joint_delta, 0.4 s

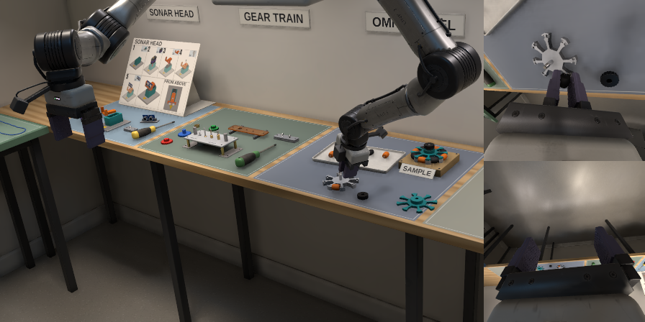R joints 59 6 -52 63 47 -101 41, 630 -55 1204, 0 0 -100, 0 -100 0, 94. L joints 7 44 -107 107 3 -42 -113, -47 156 882, -20 -32 -93, 50 78 -37, 17. Torso joints 731. Base. Camera 1293 938 1600, -69 -60 -39, -61 78 -11

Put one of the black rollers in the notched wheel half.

L501473497439509535496495 B500500500
